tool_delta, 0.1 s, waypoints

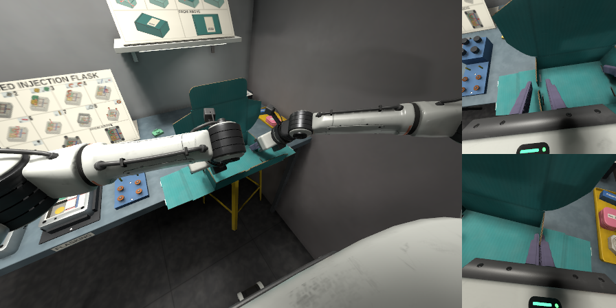R 97 431 492, -35 77 53, 82 -1 57, 2. L -85 379 348, -30 79 53, 88 1 48, 36. Base. Head -22 44. Camera 1252, 0 69 72, 100 0 0

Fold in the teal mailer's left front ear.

R491502507499496499498 L495501513499495499500 B500500500 E502497
